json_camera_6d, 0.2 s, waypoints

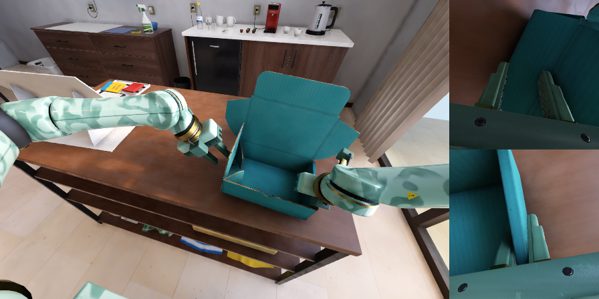R 243 115 485, 11 23 97, 95 26 -16, 9. L -11 23 486, 56 53 64, 83 -38 -41, 37. Base. Head 16 46. Camera 454, 0 -70 -72
{"right": {"position": [0.243, 0.115, 0.485], "rotation": [0.287, -0.939, 0.189, 0.952, 0.258, -0.164], "gripper": 0.009}, "left": {"position": [-0.011, 0.023, 0.486], "rotation": [-0.027, -0.758, 0.652, 0.828, -0.383, -0.411], "gripper": 0.037}, "base": [0.000, 0.000, 0.000], "head": [0.279, 0.800]}

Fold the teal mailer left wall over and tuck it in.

{"right": {"position": [0.241, 0.115, 0.486], "rotation": [0.273, -0.943, 0.188, 0.956, 0.243, -0.167], "gripper": 0.000}, "left": {"position": [-0.011, 0.023, 0.486], "rotation": [-0.025, -0.754, 0.656, 0.824, -0.387, -0.414], "gripper": 0.038}, "base": [0.000, 0.000, 0.000], "head": [0.279, 0.799]}
